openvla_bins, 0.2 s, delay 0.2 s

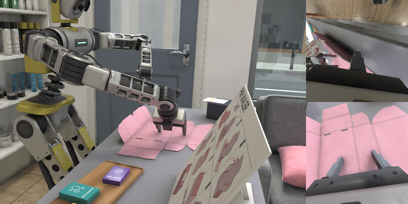R 72 106 1105, 15 56 81, 97 9 -24, 84. L -48 39 1316, -5 88 -48, 30 47 83, 0. Base. Camera 392, 3 -97 -25

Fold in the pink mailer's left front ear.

128 128 128 128 128 128 195 145 125 124 138 126 137 0 128 128 128
